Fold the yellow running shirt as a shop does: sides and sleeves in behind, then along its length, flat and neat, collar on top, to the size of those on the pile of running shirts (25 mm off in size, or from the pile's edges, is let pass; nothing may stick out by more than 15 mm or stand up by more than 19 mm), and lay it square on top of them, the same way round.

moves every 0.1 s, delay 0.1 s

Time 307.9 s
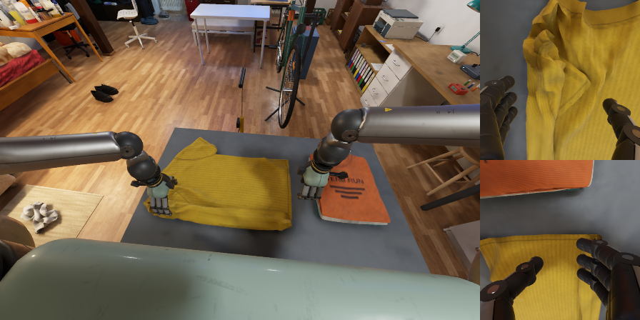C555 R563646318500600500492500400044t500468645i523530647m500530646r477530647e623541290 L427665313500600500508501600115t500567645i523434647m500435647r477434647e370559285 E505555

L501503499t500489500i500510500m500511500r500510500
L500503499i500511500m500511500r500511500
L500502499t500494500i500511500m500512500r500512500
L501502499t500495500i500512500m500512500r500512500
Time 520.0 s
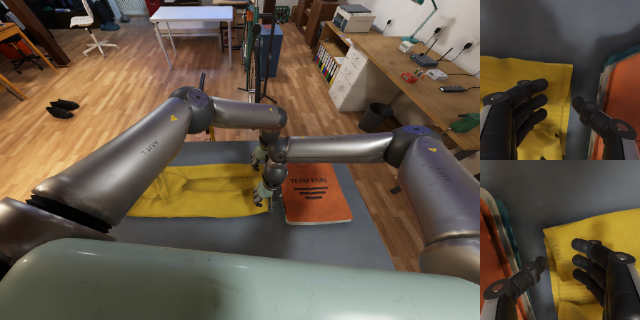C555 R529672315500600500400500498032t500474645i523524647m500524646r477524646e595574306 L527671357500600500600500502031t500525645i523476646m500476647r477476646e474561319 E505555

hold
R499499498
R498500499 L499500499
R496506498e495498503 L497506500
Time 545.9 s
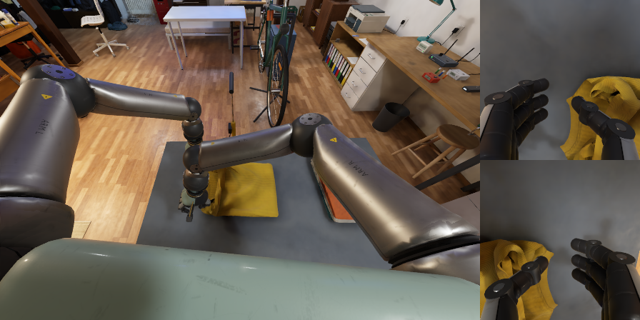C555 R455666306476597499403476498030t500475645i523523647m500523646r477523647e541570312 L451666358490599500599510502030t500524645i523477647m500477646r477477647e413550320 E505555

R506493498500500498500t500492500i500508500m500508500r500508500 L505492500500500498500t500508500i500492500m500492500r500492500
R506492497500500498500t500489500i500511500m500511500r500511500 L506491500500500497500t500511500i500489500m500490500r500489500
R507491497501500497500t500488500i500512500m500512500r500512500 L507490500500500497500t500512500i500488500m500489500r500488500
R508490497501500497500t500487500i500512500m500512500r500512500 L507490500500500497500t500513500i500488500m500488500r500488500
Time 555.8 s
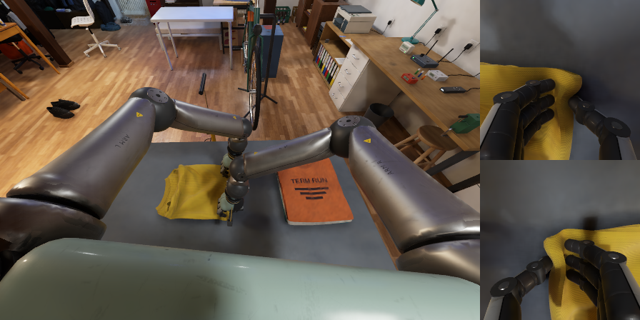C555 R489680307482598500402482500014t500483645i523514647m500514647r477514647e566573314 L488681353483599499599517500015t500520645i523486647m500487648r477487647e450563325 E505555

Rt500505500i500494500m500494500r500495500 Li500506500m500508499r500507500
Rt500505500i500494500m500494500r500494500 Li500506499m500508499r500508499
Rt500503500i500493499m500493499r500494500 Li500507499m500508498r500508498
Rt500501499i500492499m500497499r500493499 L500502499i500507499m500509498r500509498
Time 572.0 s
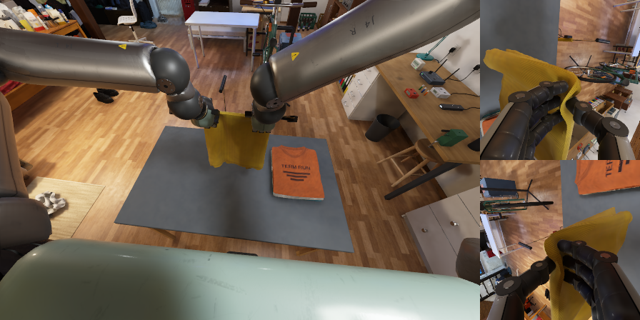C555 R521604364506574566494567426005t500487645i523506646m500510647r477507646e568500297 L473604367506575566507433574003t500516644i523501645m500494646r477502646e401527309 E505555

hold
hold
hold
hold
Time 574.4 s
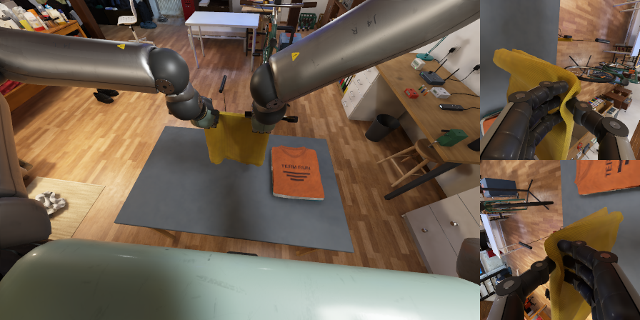C555 R520603364506574567494567426005t500487645i523506646m500510647r477507646e568499298 L473604366506574567507433574003t500516644i523501645m500494646r477502646e400527310 E505555

hold
hold
hold
hold
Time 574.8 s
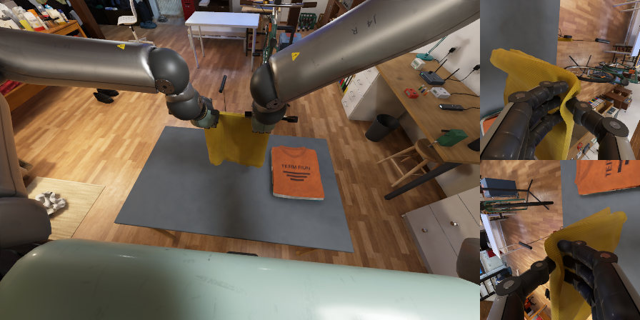C555 R520603364506574567494567426005t500487645i523506646m500510647r477507646e568499298 L473604366506574567507433574003t500516644i523501645m500494646r477502646e400527310 E505555

hold
B500493500
B501479500
B502464500
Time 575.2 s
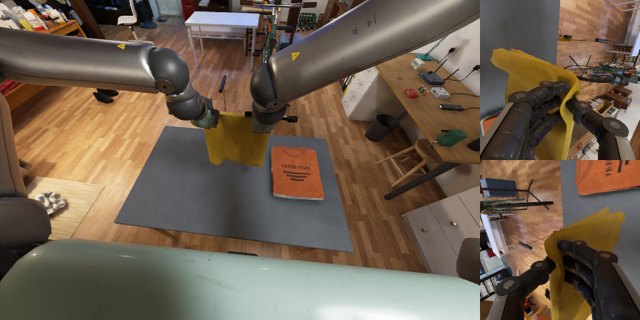C555 R521603364506574567494567426005t500487645i523506646m500510647r477507646e572499298 L474604366506574567506433574003t500516644i523501645m500494646r477502646e404527310 E505555

R510499498 B503453500
B504445500
B504444500
B503449499
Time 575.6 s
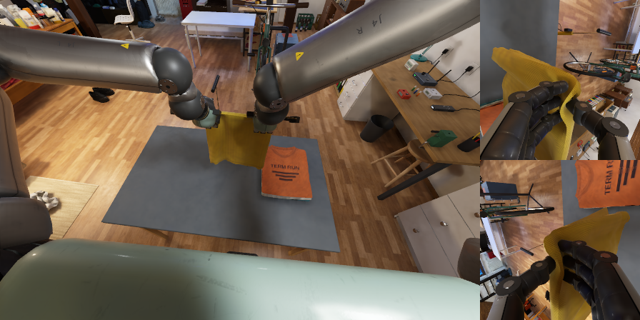C555 R522603364506574567494567426005t500487645i523506646m500510647r477507646e571499298 L475604366506574567507433574003t500516644i523501645m500494646r477502646e403527311 E505555

B502458500
B501472500
B501487500
hold
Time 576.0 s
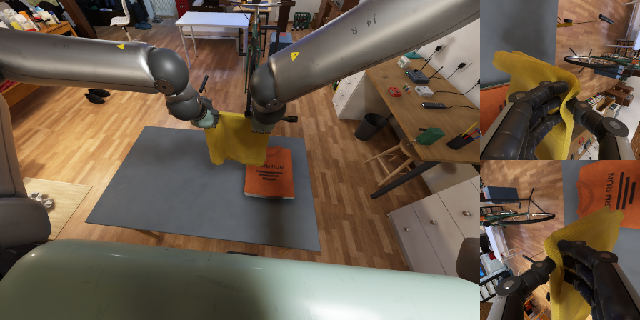C555 R519603364505574567494567426005t500487645i523506646m500510647r477507646e565499298 L472603366506574567507433574003t500516644i523501645m500494646r477502646e397527309 E505555

hold
hold
hold
hold
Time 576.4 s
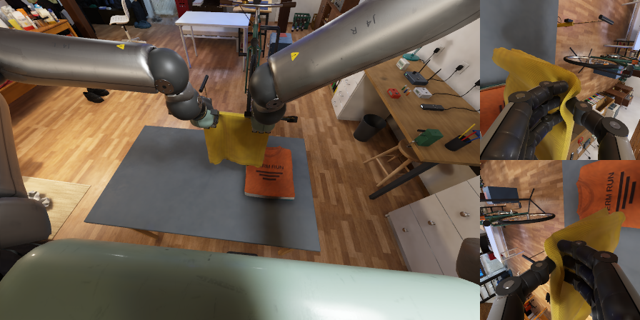C555 R521603364506574567494567426005t500487645i523506646m500510647r477507646e570499298 L474604366506574567507433574003t500516644i523501645m500494646r477502646e402527310 E505555

hold
hold
hold
hold
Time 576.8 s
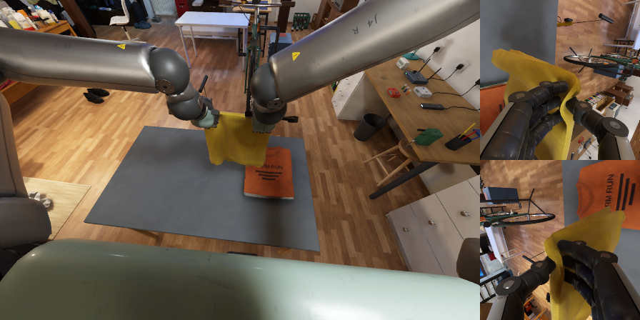C555 R520603364506574567494567426005t500487645i523506646m500510647r477507646e567499298 L473604366506574567507433574003t500516644i523501645m500494646r477502646e400527310 E505555

hold
R505499501 L505499501
R510499504 L510499504
R515499508e517509504 L515499508
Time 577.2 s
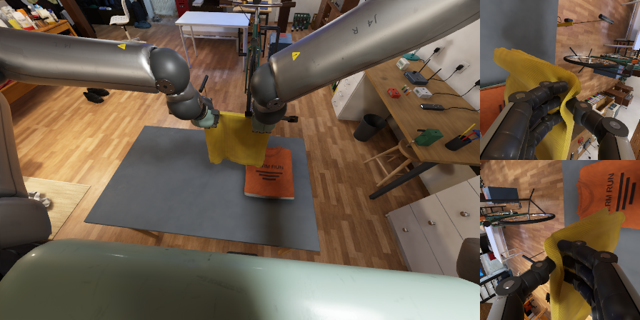C555 R521603364506574567494567426005t500487645i523506646m500510647r477507646e569499298 L474604367506574567507433574003t500516644i523501645m500494646r477502646e402527310 E505555

R517499511e524514506 L517498511
R518499512e523513505 L518498512
R517499512e522513504 L517499511
R517499511e523516504 L517499510
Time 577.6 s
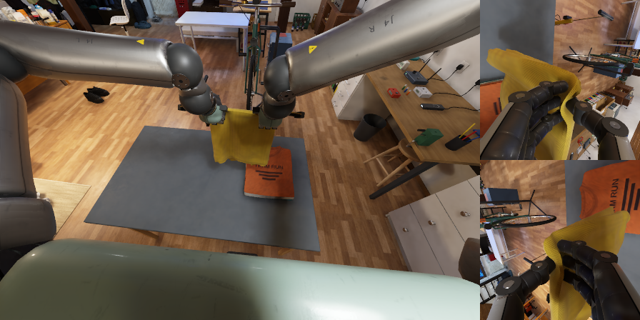C555 R527603369506574567494567426005t500487645i523506646m500510647r477507646e577503299 L480604372506574567507433574003t500516644i523501645m500494646r477502646e407527313 E505555

R517498511 L517498510
R517498511 L517498511
R517499511 L517499511
R517499511e517512501 L516499511
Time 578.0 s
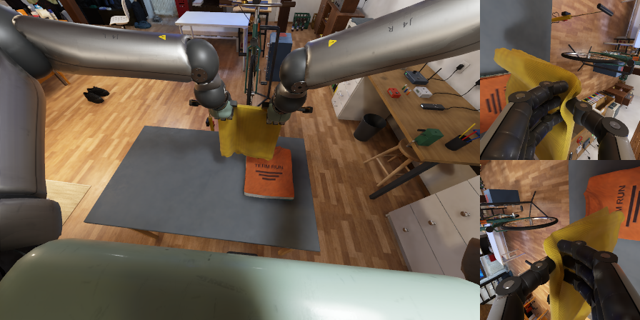C555 R535603375506574567494567426005t500487645i523506646m500510647r477507646e586507299 L487604377506574567507433574003t500516644i523501645m500494646r477502646e415527317 E505555

R517499512e521516501 L516499512
R517499512e517514500 L517499512
R517499511e512508499 L517499511
R516498511e510506499 L517498511
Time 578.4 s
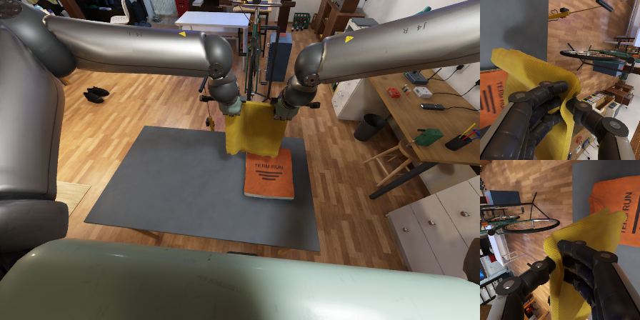C555 R542603381506574567494567426005t500487645i523506646m500510647r477507646e593512299 L494604383506574567507433574003t500516644i523501645m500494646r477502646e422528319 E505555

R515498511e512511500 L516498511
R516499512e514516501 L515499511
R516499512e512514501 L515499512
R516499513e507508500 L516499513
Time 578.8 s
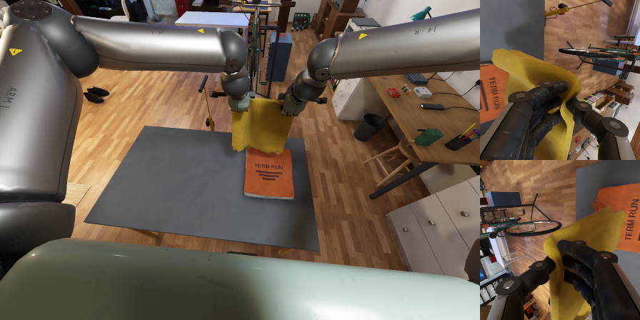C555 R549603386506574567494567426005t500487645i523506646m500510647r477507646e599516299 L502604389506574567507433574003t500516644i523501645m500494646r477502646e430529321 E505555

R515499513 L515499513
R514499513 L513499513
R513500514 L513499514
R512500515 L512500515
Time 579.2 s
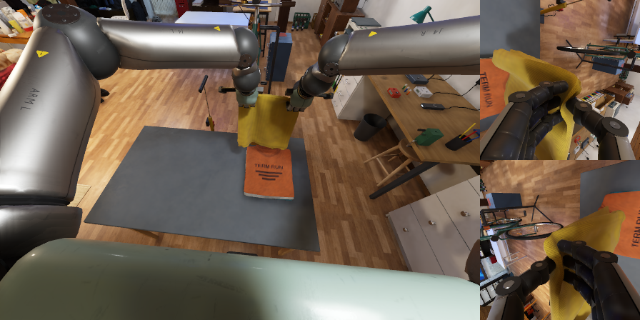C555 R556603393506574567494567426005t500487645i523506646m500510647r477507646e602519298 L508604396506574567507433574003t500516644i523501645m500494646r477502646e438530322 E505555

R512500515 L511501515
R511500516 L511501515
R510500516e499512506 L511501516
R510500516e500515506 L510500516
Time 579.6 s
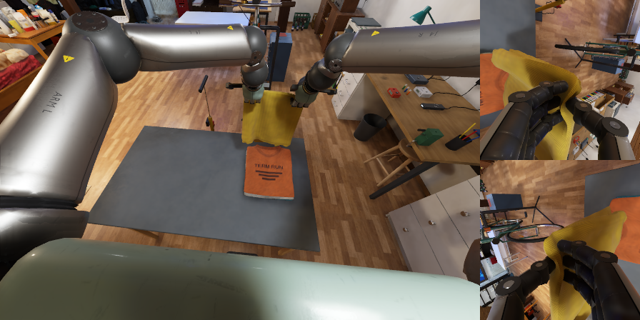C555 R562604400506574567494567426005t500487645i523506646m500510647r477507646e602521299 L514605403506574567507433574003t500516644i523501645m500494646r477502646e445532323 E505555

R511501516e498513506 L510500516
R511501516e495511507 L511500515
R510500515 L510500515
R507499512 L507500512
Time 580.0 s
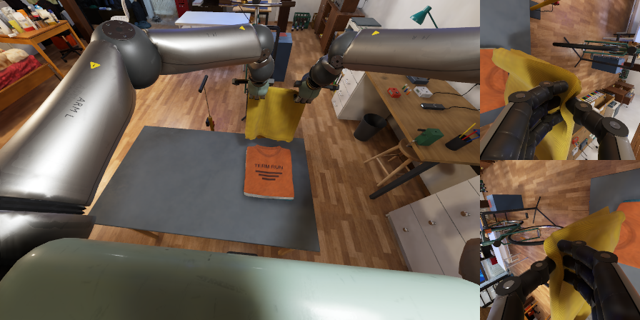C555 R567605408506574566494567426005t500487645i523506646m500510647r477507646e602526301 L519606411506574567507433574003t500516644i523501645m500494646r477502646e454535323 E505555

R505500508 L505499508
R502499503 L502499502
hold
hold
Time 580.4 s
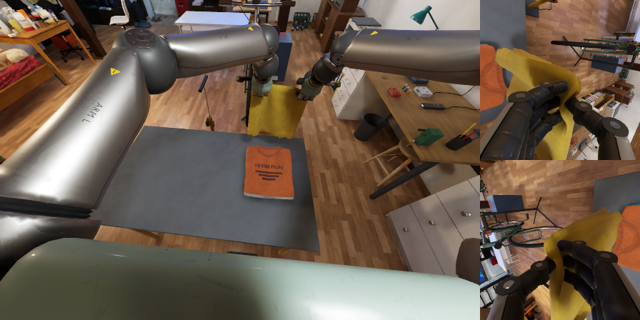C555 R569606413506574566494567426005t500487645i523506646m500510647r477507646e601528302 L522606415506574567507433574003t500516644i523501645m500494646r477502646e460537322 E505555

hold
hold
L498499499
R498499499
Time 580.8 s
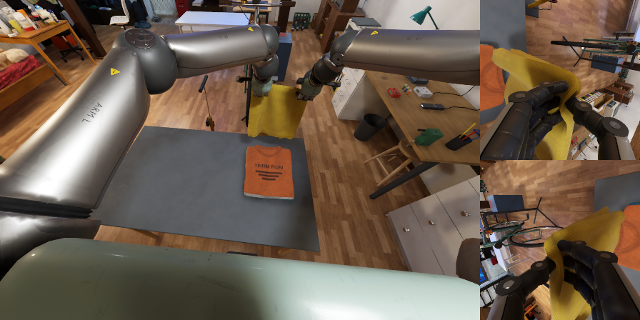C555 R569605413506574567494567426005t500487645i523506646m500510647r477507646e601528302 L522606415506574567507433574003t500516644i523501645m500494646r477502646e460537322 E505555

R497498499 L496499499
R497498498 L496499499
hold
hold
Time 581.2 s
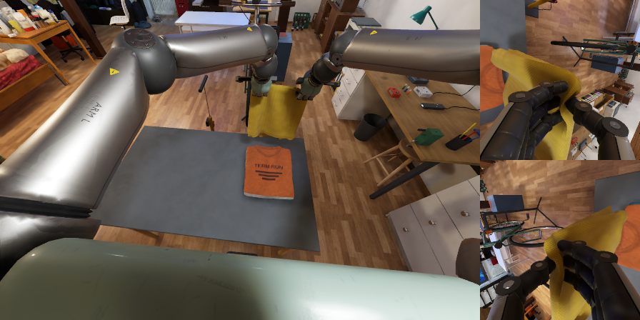C555 R569605413506574567494567426005t500487645i523506646m500510647r477507646e600528302 L521606416506574567507433574003t500516644i523501645m500494646r477502646e459537322 E505555

hold
hold
hold
hold
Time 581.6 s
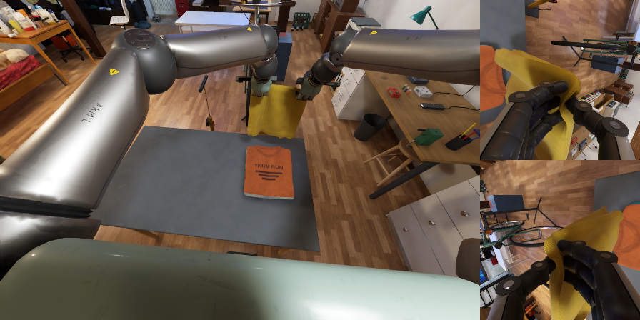C555 R569605413506574567494567426005t500487645i523506646m500510647r477507646e600528302 L521606416506574567507433574003t500516644i523501645m500494646r477502646e459537322 E505555

hold
hold
hold
hold
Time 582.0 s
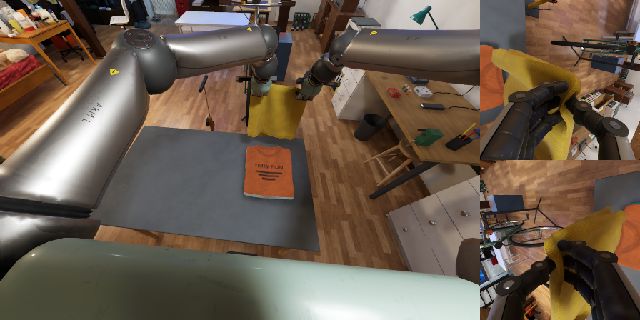C555 R569605413506574567494567426005t500487645i523506646m500510647r477507646e600528302 L521606416506574567507433574003t500516644i523501645m500494646r477502646e459537322 E505555

hold
hold
hold
hold
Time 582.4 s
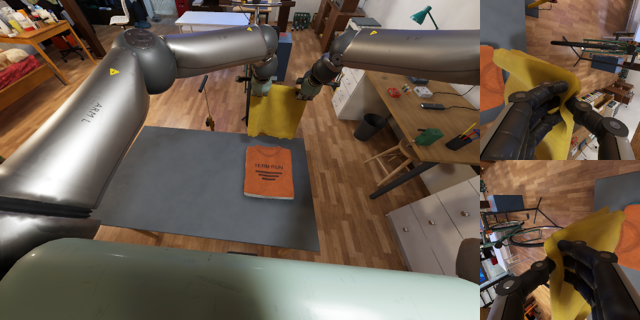C555 R569605413506574567494567426005t500487645i523506646m500510647r477507646e600528302 L521606416506574567507433574003t500516644i523501645m500494646r477502646e459537322 E505555

hold
hold
hold
hold
hold
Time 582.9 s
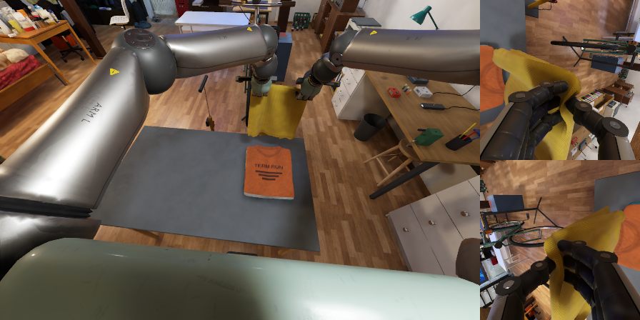C555 R569605413506574567494567426005t500487645i523506646m500510647r477507646e600528302 L521606416506574567507433574003t500516644i523501645m500494646r477502646e459537322 E505555

hold
R499502500 L498503499
R499506501 L499507501
R499511502 L499511502
R500515504 L500514503
R500517504 L500516504
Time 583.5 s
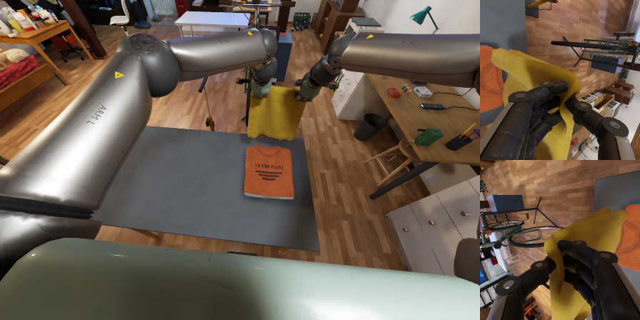C555 R569608414506574567494567426005t500487645i523506646m500510647r477507646e600529303 L522609417506574567507433574003t500516644i523501645m500494646r477502646e460539323 E505555

R500515503 L499516504
R500516502e498521506 L499516503
R499515502 L499516501
R500516501 L499516501
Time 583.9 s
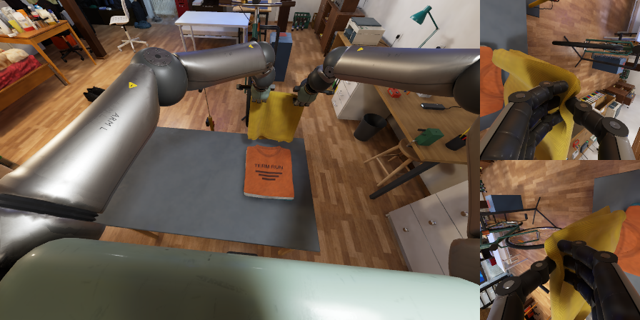C555 R569617416506575566494567426005t500487645i523506646m500510647r477507646e599538305 L522618419506574567507433574003t500516644i523501645m500494646r477502646e464546322 E505555

R499515501 L498516501
R499517499 L498517499
R498516497 L498516496
R498516493 L498516493
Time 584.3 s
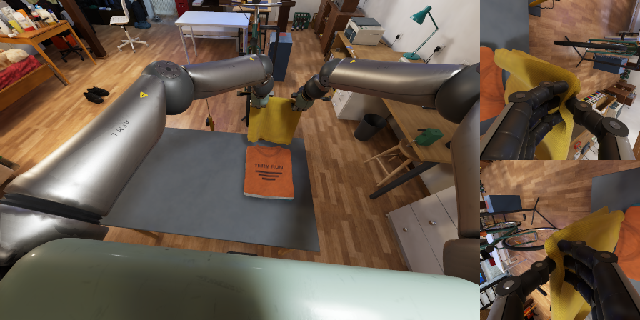C555 R570624417506574567494567426005t500487645i523506646m500510647r477507646e598541306 L522625420506574567507433574003t500516644i523501645m500494646r477502646e465550322 E505555

R498514491 L497514491
R498514489 L497514489
R498514488 L497514488500500499500
R498512487 L497512487
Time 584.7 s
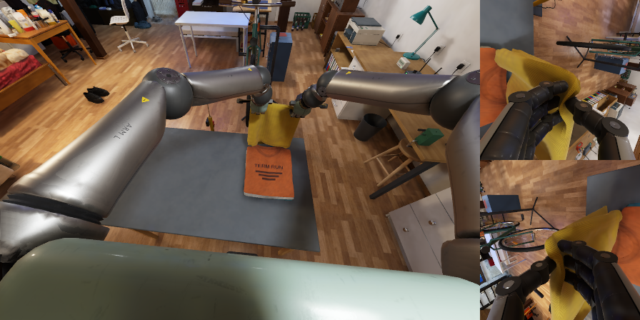C555 R569632413506574567494567426005t500487645i523506646m500510647r477507646e600545306 L522633417506574567507433574003t500516644i523501645m500494646r477502646e462553323 E505555

R498510486 L497510485
R497509484 L497509484
R498508483 L497508483e496501501
R498508482 L497508482
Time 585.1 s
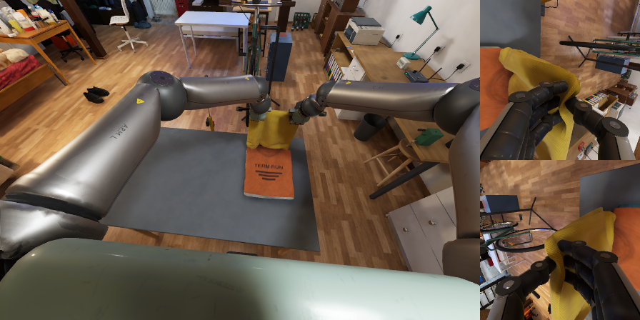C555 R569637408506574567494567426005t500487645i523506646m500510647r477507646e603546305 L521638411506574567507433574003t500516644i523501645m500494646r477502646e459554324 E505555

R498508482 L497507483
R498508483 L497508483
R497508484e502503500 L497508483
R497508484e502502498 L497509484
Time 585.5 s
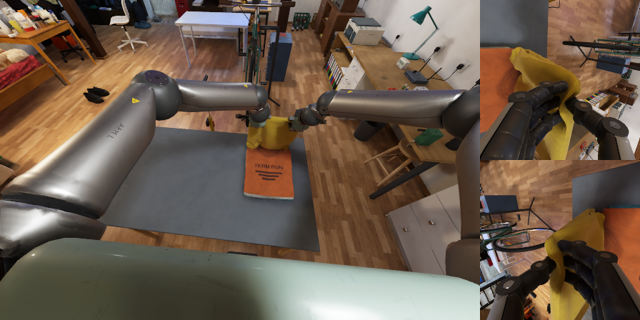C555 R568641402506574567494567426005t500487645i523506646m500510647r477507646e606547303 L521642405506574567507433574003t500516644i523501645m500494646r477502646e456554324 E505555

R497508484500500501500e503503498 L497510484
R498508484e504504497 L497509483
R498508483e507509496 L497508483
R498509483e509515495 L497509484
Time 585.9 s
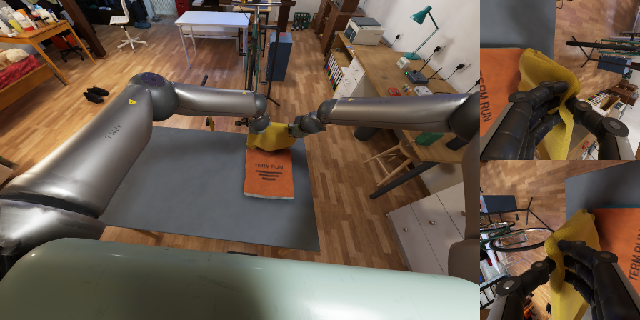C555 R568645395506574567493567426005t500487645i523506646m500510647r477507646e609547301 L520646398506574567507433574003t500516644i523501645m500494646r477502646e453556325 E505555

R498509484e507513496 L498509485
R498507487 L498508487
R498504491 L497505491
R498502495 L497502495
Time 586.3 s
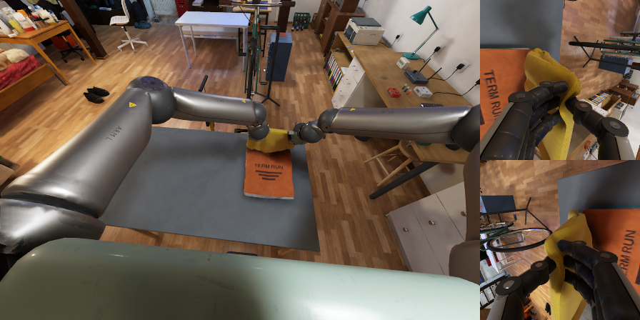C555 R567649389506574567493567426005t500487645i523506646m500510647r477507646e612552299 L520650392506574567507433574003t500516644i523501644m500494646r477502646e452558325 E505555

hold
hold
hold
hold
hold
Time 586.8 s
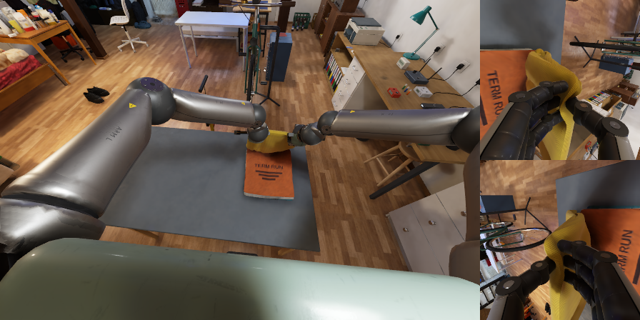C555 R567650388506574567493567426005t500487645i523506646m500510647r477507646e612552299 L519651391506574567507433574003t500516644i523501644m500494646r477502646e451558325 E505555

L499498498
L500498498
hold
hold
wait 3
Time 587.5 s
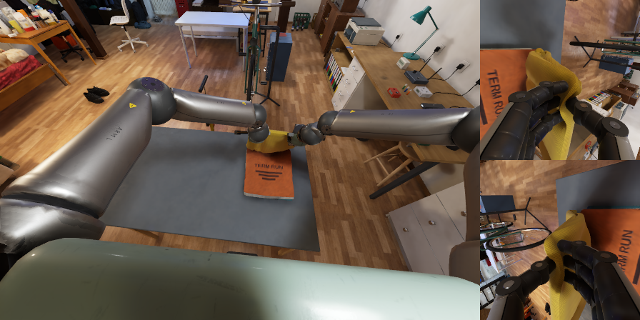C555 R567650388506574567493567426005t500487645i523506646m500510647r477507646e612552299 L520650391506574567507433574003t500516644i523501644m500494646r477502646e452558325 E505555

R499499495 L498500495
R498500490 L497500490
R498501485 L497501486
R498502482 L497502483
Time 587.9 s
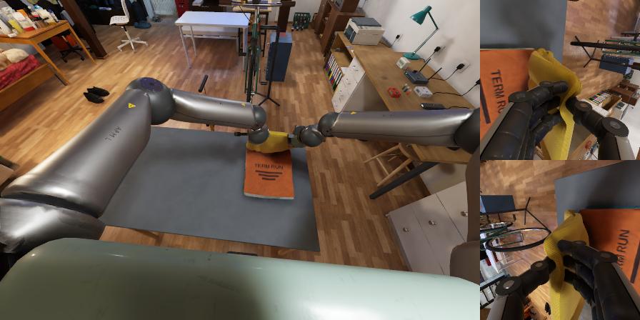C555 R567650385506574567493567426005t500487645i523506646m500510647r477507646e613552298 L519651388506574567507433574003t500516644i523501644m500494646r477502646e451558325 E505555

R498503482 L497503481
R497503482 L497502481
R497504482 L497504482
R497506483 L497507484
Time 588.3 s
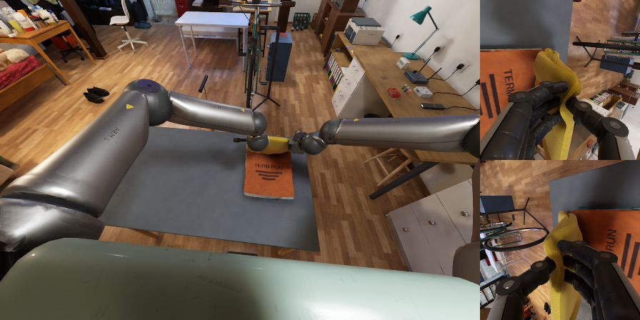C555 R566652377506574567493567426005t500487645i523506646m500510647r477507646e617553296 L519653380506574567507433574003t500516644i523501644m500494646r477502646e449560325 E505555

R498508484 L497509484e503504499
R498510484 L498510484
R498511485 L498511485
R498511486501500500500e504514495 L497512486
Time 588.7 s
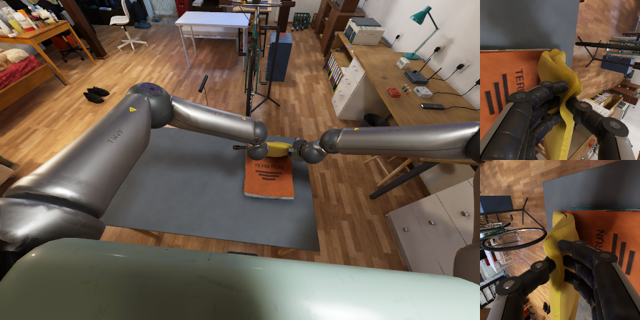C555 R566656371506574567493567426005t500487644i523506646m500510647r477507646e618555294 L518657374506574567507433574003t500516644i523501644m500494646r477502646e450561325 E505555

R497511487e505516494 L497511487501500500500
R498512486 L498512487
R498512486 L498512486
R497512486 L497512486
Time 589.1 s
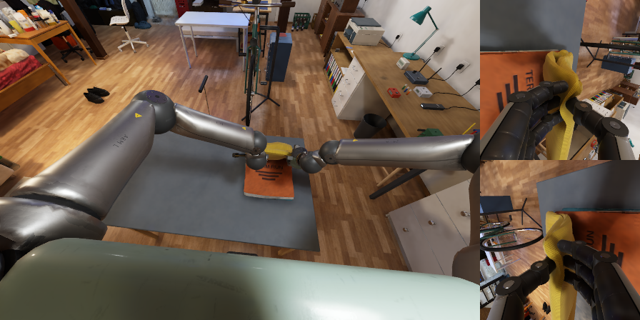C555 R565663365506574567493567426005t500487644i523506646m500510647r477507646e620562292 L518664368506574567507432573003t500516644i523501644m500494646r477502646e450566324 E505555

R497511487501500499500e502512497 L497512487
R498512487e503516494 L498512487
R499512487e502513495 L498512487501500500500
R498512486 L498512486
